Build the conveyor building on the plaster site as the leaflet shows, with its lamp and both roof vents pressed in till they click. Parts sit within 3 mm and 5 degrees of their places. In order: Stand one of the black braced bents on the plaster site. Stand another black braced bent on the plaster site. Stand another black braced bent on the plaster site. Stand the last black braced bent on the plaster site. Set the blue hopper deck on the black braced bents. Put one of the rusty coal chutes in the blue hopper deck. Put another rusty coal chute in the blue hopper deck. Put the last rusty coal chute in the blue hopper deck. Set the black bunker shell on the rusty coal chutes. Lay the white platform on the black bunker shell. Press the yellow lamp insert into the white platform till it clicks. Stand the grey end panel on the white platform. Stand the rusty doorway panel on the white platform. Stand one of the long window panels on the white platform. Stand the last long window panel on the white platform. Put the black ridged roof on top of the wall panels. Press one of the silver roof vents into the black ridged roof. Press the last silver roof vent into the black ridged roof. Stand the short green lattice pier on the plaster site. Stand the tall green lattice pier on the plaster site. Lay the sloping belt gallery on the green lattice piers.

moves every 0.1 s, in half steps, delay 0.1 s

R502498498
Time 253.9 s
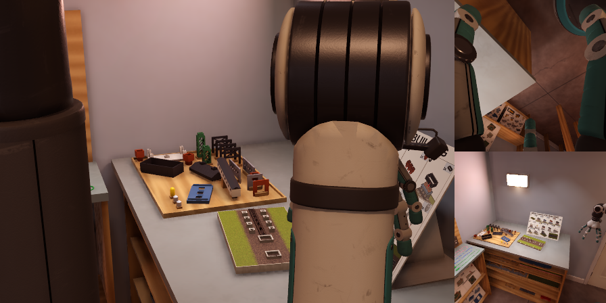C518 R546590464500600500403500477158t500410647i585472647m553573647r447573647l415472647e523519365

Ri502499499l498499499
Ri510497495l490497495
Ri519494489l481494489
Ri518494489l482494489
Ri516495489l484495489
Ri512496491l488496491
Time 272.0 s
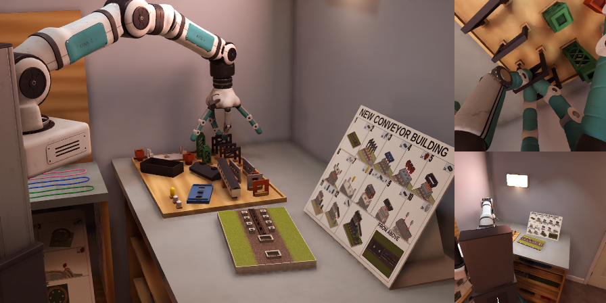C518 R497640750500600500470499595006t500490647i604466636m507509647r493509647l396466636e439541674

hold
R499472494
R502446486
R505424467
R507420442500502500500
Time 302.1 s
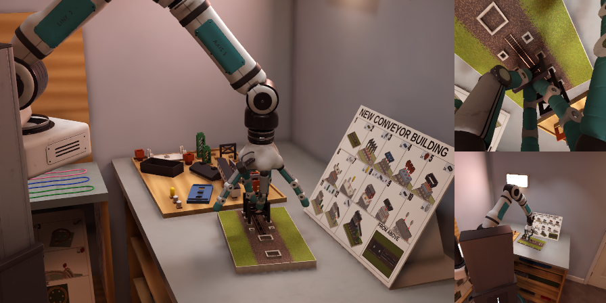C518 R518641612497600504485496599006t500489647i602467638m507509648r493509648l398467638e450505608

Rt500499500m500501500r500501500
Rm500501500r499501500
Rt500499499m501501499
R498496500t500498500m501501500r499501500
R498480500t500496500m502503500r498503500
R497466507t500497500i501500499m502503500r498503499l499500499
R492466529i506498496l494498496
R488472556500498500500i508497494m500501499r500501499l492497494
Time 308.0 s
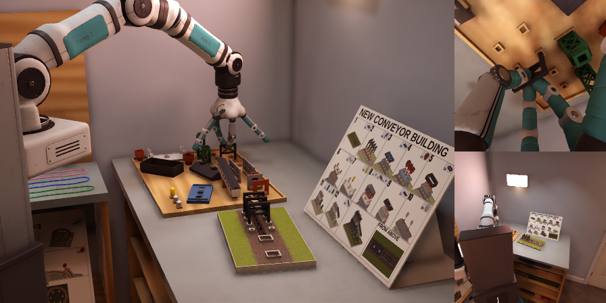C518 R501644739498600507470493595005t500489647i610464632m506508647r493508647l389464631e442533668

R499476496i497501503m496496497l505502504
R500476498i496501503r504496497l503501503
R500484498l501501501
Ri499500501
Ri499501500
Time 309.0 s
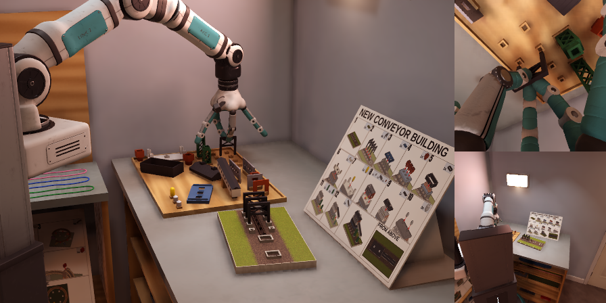C518 R501637737498600507470493595005t500490647i602467637m506508647r493508648l395466636e441529666

R511448413498502500500
R516454390496504501500
R518460378496504499500
R519468370496504499500
R518474368
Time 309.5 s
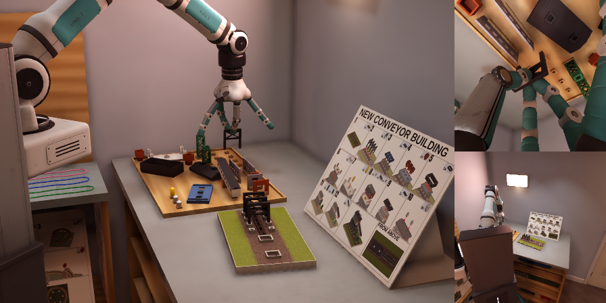C518 R505625711499600505473495596005t500490647i601467638m506508647r493508648l395466636e439512653

R518478366496504501500
R518482368496504501500
R518484368496504499500
R518486366496504499500
R518488366496504499500
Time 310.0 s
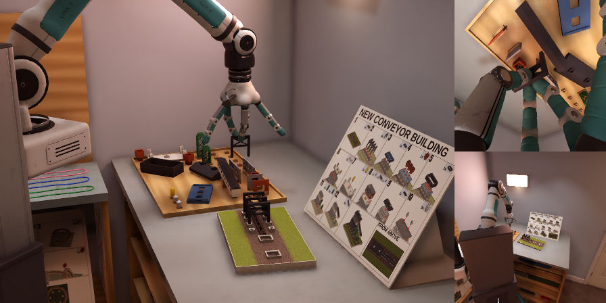C518 R510620676500600503476497597005t500490647i601467638m506508647r493508648l395466636e437499635

R518492366496504501500
R518494368496504501500
R518496366496504499500
R518498366496504499500m497497498
R516500366496504499500
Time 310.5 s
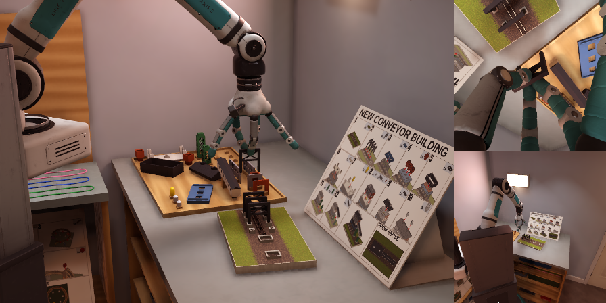C518 R515619640500600501479500598005t500490647i601467638m506508647r493508648l395466636e436494621

R518504368496504499500
R517510372496504499500
R515524386496504499500
R510540409496504499500
R504556449
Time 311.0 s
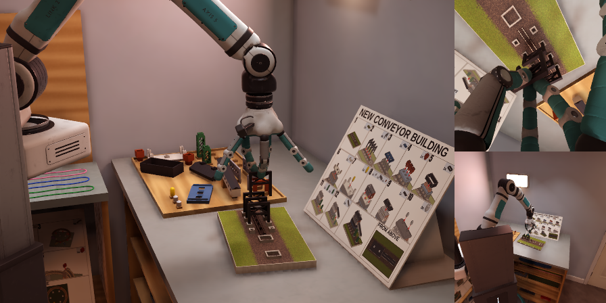C518 R520623607501600498483502599005t500490647i601467638m507508648r493508648l395466636e439495608

R502560484
R498552500
R498540502
R498522502
hold
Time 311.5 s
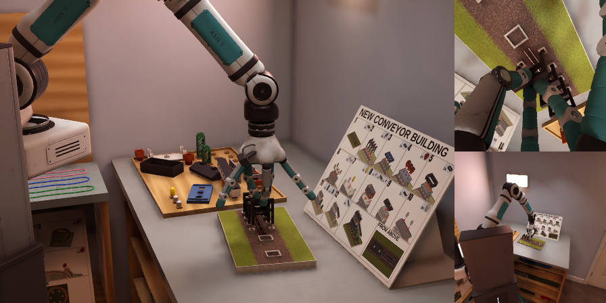C518 R520637603501600497484503599005t500490647i601467638m507508648r493508648l395466636e448502606

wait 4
R496498501
hold
R496498501
hold
hold
R498500500502500500500
R498504498504500501500
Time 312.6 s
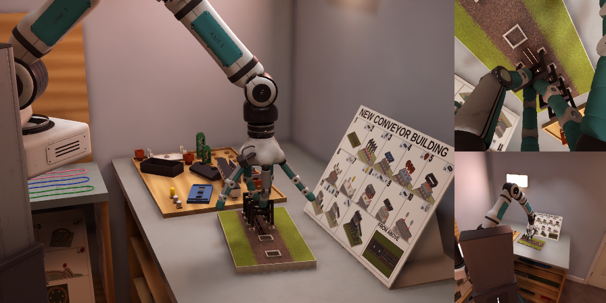C518 R520637604501600497484503599005t500490647i601467638m507508648r493508648l395466636e447502606

R498506498506500501500
R496506499
R496504499502500500500
R498506500
R498508500
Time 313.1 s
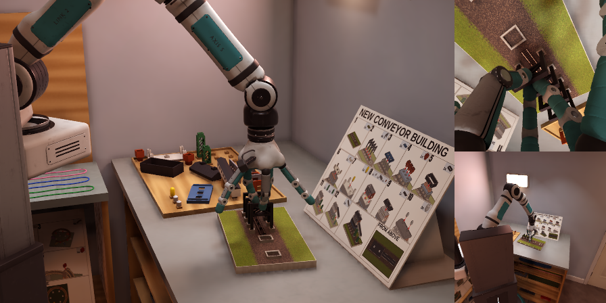C518 R520639603500600500484500599005t500490647i601467638m507508648r493508648l395466636e448503605

R498510500
R498510500
R498508500
hold
hold
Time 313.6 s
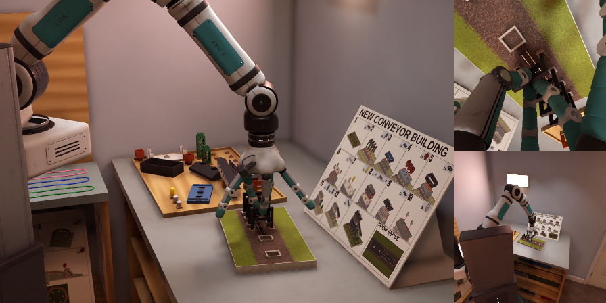C518 R520641603500600500484500599005t500490647i601467638m507508648r494508648l395466636e450504605

Rt500504498m498498499r503497498
Rt500501499m499499499r501499499
Rt500499500m500501500r500501500l499500500
hold
Rt500499500m501501500r499501500
R500496500t500499500l500500501
R500484500t500497500m502502500r498502500
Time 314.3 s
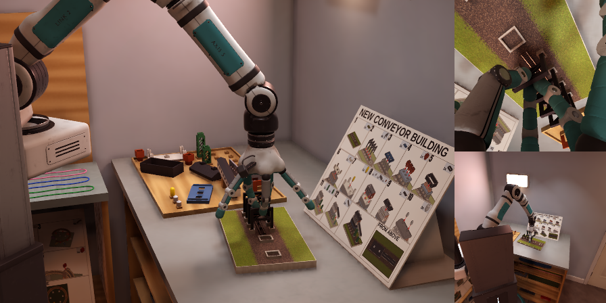C518 R520642603500600500484500599008t500488647i601467638m508509648r493509648l395466636e450504605

R498474500t500496499i504499498m502504499r498504499l498499498
R496480501t500497499i507498495m501503499r498503499l496499496
Ri509497494r499502499l493498494
Ri507498494l492498493
Rt500501500i505498496l493498494
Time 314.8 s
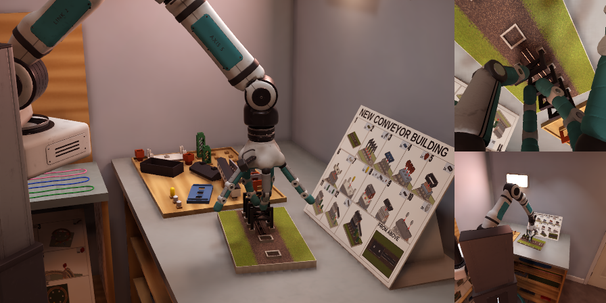C518 R520638604501600500484500599015t500484646i607465634m509512647r491512647l394466636e448503605

R496496501500498500500t500498500i503499497m501502500r499502500
R479486509500488500500t500495500m503504500r497505500l497499497
R461478522500478500500t500491500m505507500r495507500
R448482532500468500500t500489500m507509500r494509500
R443490537500462500500t500489500i502499498m507510500r493510500l498499498
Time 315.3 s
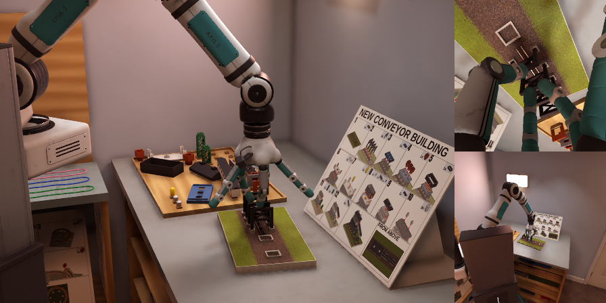C518 R515636607501600500473500596027t500478646i609464632m512517647r487517646l389464631e443498607

R443496539500460500500t500489500i502499498m508510500r493510500
R447498540500462500500t500489500m507510500r493510500
R450502544500462500500t500488500i504499496m507510500r493510500l499500499
R452504546500462500500t500488500m507510500r493510500
R454504545500462500500t500489500m507510500r493510500
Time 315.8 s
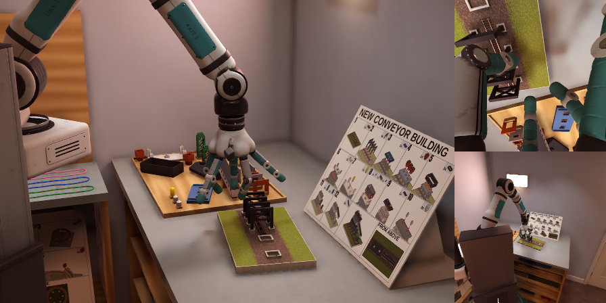C518 R502635617501600500444500583058t500463646i609464633m521530647r479530646l387463629e437494611

R457504547500460502500t500489500m507510500r493510500
R459506549500460502500
R463508550500462500500m503504500r497504500
R465508552500462500500
R468508553502462500500
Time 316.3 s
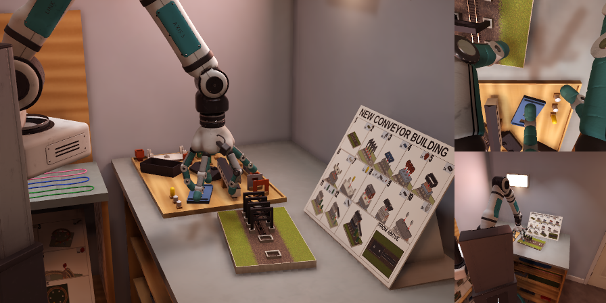C518 R491637631500600500416501554087t500448646i609464632m530542647r470542646l387464629e433492618

R470510555502462500500
R472512557500462500500
R475512559500460502500
R477514560500460502500
R481514562502462500500
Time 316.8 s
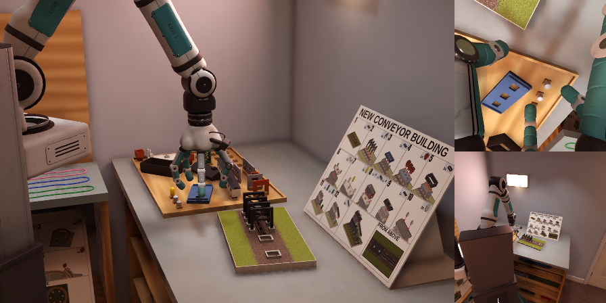C518 R484640645500600500403500524088t500448646i609464632m530542647r470542646l387464629e432492624

R483516563502462500500
R486520565502462500500
R489526562500464500500
R491534548500472500500
R495538531502480500500
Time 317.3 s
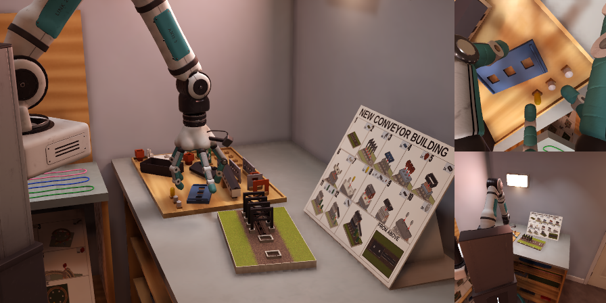C518 R480646662500600499401500489088t500448646i609464632m530542647r470542646l387464629e434497635

R498526514502490500500
hold
hold
hold
hold
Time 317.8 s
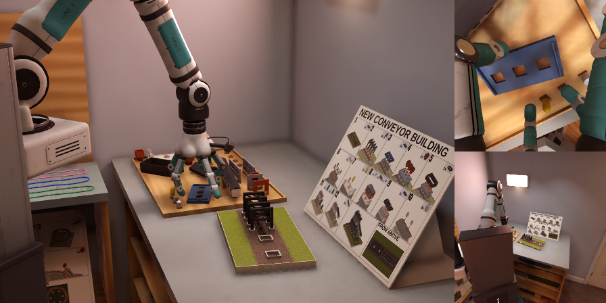C518 R480651667500600500402500480088t500448646i609464632m530542647r470542646l387464629e437501639

hold
hold
R502498498
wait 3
R498510498
R498522498
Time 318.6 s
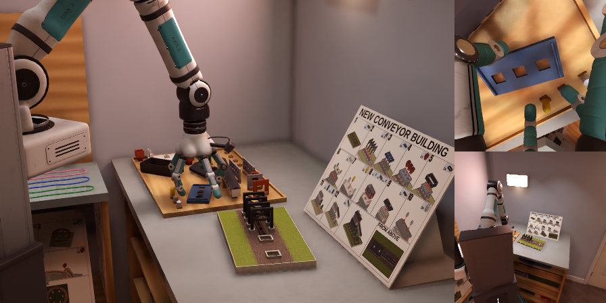C518 R480651667500600500402500480088t500448646i609464632m530542647r470542646l387464629e437501639

R498526498
R498520498
R498510498
hold
hold
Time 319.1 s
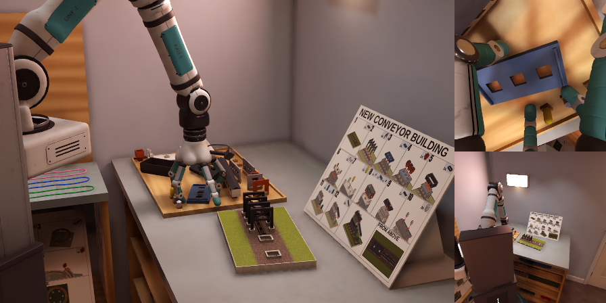C518 R480656667500600500402500480088t500448646i609464632m530542646r470542646l387464629e439504641

Rt500503500m498497500r502497500
Rt500505500m497496500r503496500
hold
Rt500505500m497496500r503496500
Rt500504500m497496500r503496500
Rt500504500m497496500
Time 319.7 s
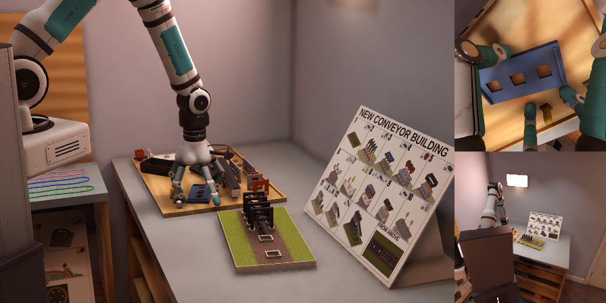C518 R479656667500600500402500480080t500453646i609464632m529539646r472539646l387464629e439504641

Rt500504500m497496500r503496500
Rt500504500m497496500r503496500
Rt500499500m499499500
Rm501500500r503496500
Rr503496500
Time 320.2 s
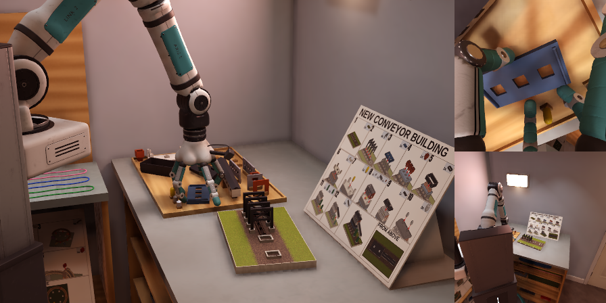C518 R480656667500600500402500480071t500457646i609464632m527537647r475534646l387464629e439504641

hold
Rr502496500
Rr502496500
Rr502497500
Rr503497500
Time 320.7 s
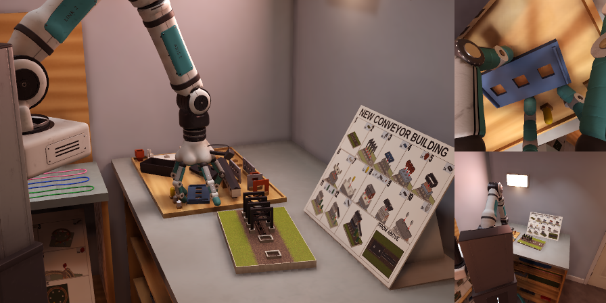C518 R480656667500600500402500480069t500455646i609464632m527537646r479529646l387464629e439504641

Rr503497500
Rr503497500
Rr503496500
hold
Rt500502500i503499497m499499500r500499500l501500501
Rt500505499i501500499m498497499r501498499l504501504
R500498498i499500501l506501505
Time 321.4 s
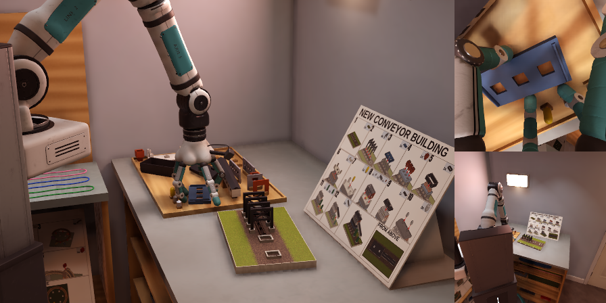C518 R479656667500600500402500480066t500455647i609464632m527537646r482526647l387464629e439504641

R500492498i498501502m498497500r502497499
R500484498l504501503
R500480498i499501501r502496499l505502504
R498482498i498500501m499499500l505502504
R498490498l505502504
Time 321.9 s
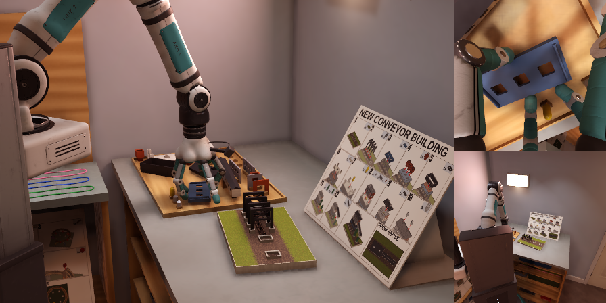C518 R480654667500600500402500480063t500457646i607465634m525534646r482526647l394465635e438502640

hold
Rt500504500i497501502r502495499
Ri495502503
R502484498500502500500
R503458493500508500500
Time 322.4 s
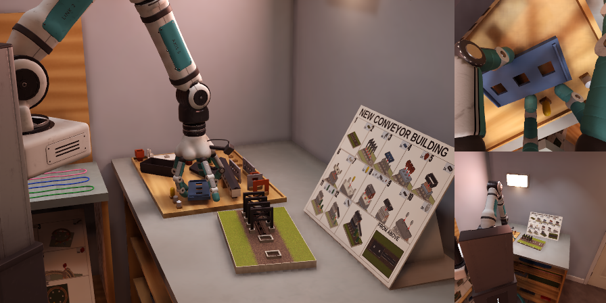C518 R480653667500600500402500480062t500457647i603466637m525534646r482526647l399467639e437502639

R508440487500520500500
R515436478500536500500
R522442472500548500500
R525450468500556500500
R527460466502560500500
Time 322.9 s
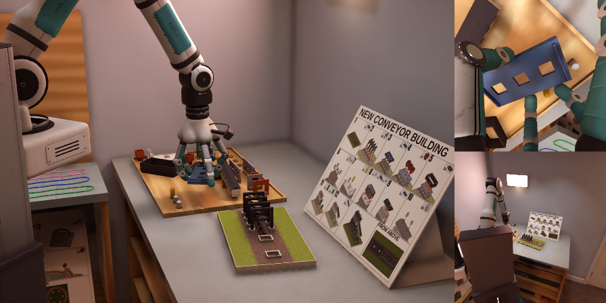C518 R483639663500600500400500504062t500457647i600467639m525534646r482526647l399467639e431494632

R527468466502560500500
R527474464500560500500
R527478466500560500500
R527482466500560500500
R527484464500560500500
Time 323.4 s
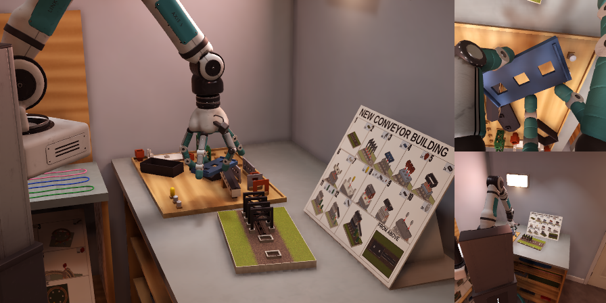C518 R490631654501600501418500557062t500457647i600467639m525534646r482526647l399467639e430491626

R527486464500560500500
R527488466502560500500
R527490466502560500500
R527492466500560500500
R527494466500560500500
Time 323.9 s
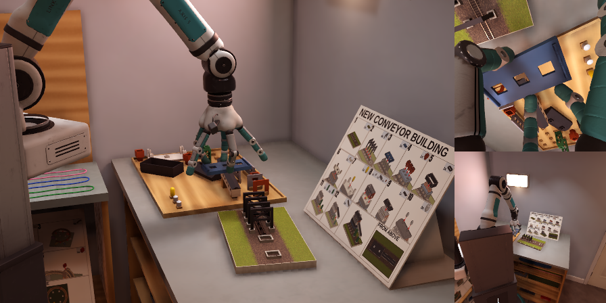C518 R498628645501600502460499592062t500457647i600467639m525534646r482526647l399467639e431491621

R527496466502560500500
R525498464502560500500
R525498464500560500500
R525498466500560500500
R527498466502560500500
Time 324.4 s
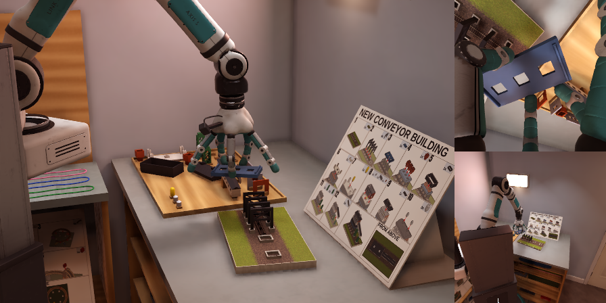C518 R505628636502600502516498599062t500457647i600467639m525534646r482526647l399467639e435493618

R527500466502560500500
R527504466502560500500
R525506466502560500500
R525506466502560502500
R525508466502558502500
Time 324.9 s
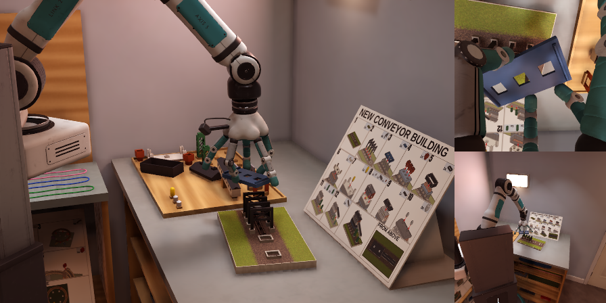C518 R513629626502600503570496571062t500457647i600467639m525534646r482526647l399467639e440496613

R524510470502554500500
R518512473502548500500
R515512478500538500500
R510516484500526500500
R505524491500516500500
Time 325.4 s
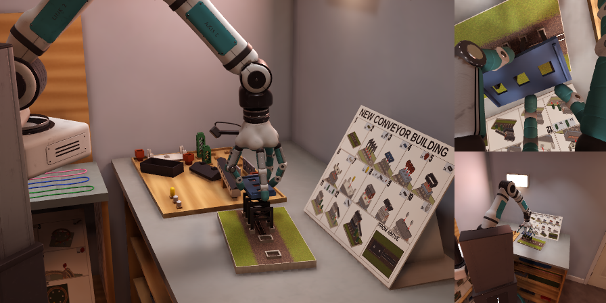C518 R519632619503600503593496537062t500457647i600467639m525534646r482526647l399467639e444499611

R501522496
R500510498500502500500i500500501r501494498
hold
hold
hold
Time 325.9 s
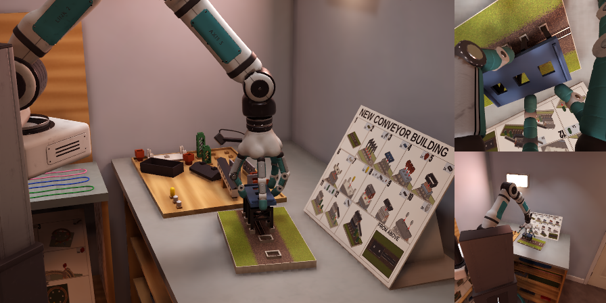C518 R520636618502600503595497530062t500457647i601467639m525534646r482525647l399467639e447501611

Ri501500499r502495498
hold
R496498501
Ri499500500
R496498501
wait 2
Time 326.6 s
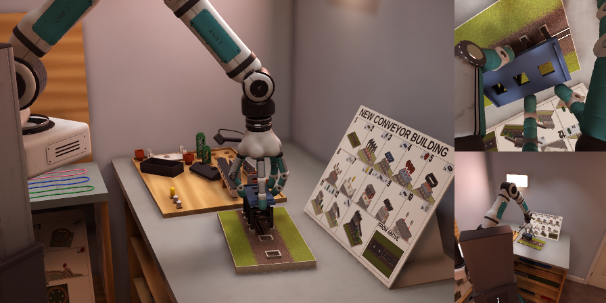C518 R520636618503600503595497530062t500456647i599468639m525534646r482525647l399467639e447501611

R498500498
R496502499500500502500
R496502499501498504500
R496502499
R498506498
R498508500
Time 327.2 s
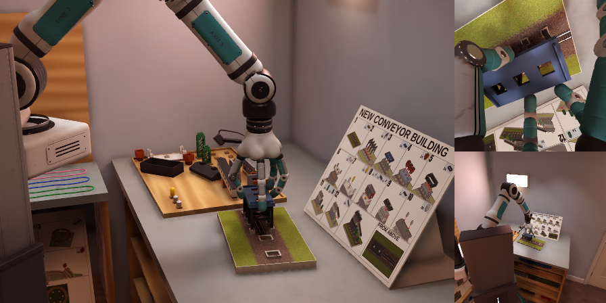C518 R519637618501600503595498531062t500456647i599468639m525534646r482525647l399467639e447502611

R498508500
R498506500
R498504498
hold
hold
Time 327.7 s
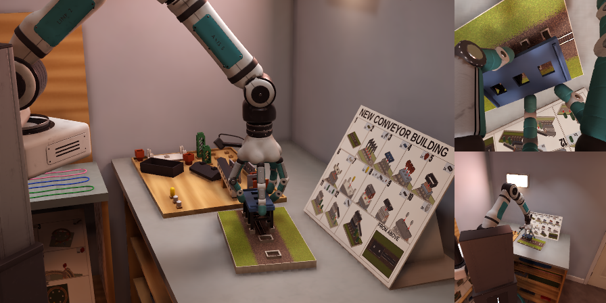C518 R519639618501600503595498531062t500456647i599468639m525534646r482525647l399467639e449503611

hold
Rt500502499r501498499
Rt500499500r500499500
Rm500501500r499500500
Rt500499500m501501500r499501500
Rt500499500m501502500
Rt500499500m502502500r499501500
Rt500495500i501500499m503504500r497504500l499500499
Rt500493500i507498495m505507500r493509500l494498495
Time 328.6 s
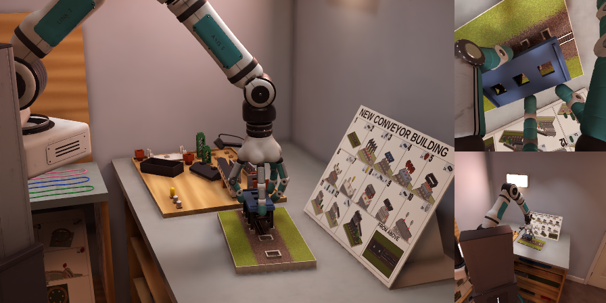C518 R519639618501600503595498531066t500454647i599467639m525535646r481527647l399467639e449503611

Ri509497494m504505500r492511499l491497493
Rt500498499i510497493m502503500r493510499l491497493
Rt500501500i507498494m500500501r495506500l494498495
Rt500502500i504499496m500499500l497499497
Rt500502500
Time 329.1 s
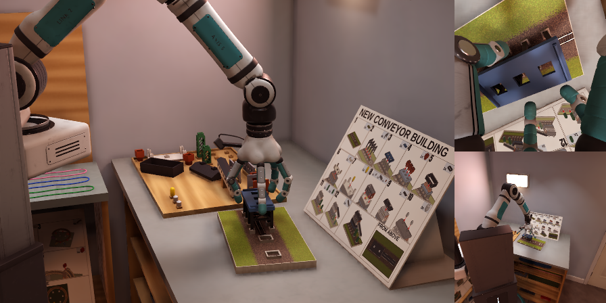C518 R519639618501600503595498531084t500449646i610464632m530541646r472539646l389464631e449503611

Ri502499498l498499498
Rl497499497
hold
R498488500
R498474500
R498472498
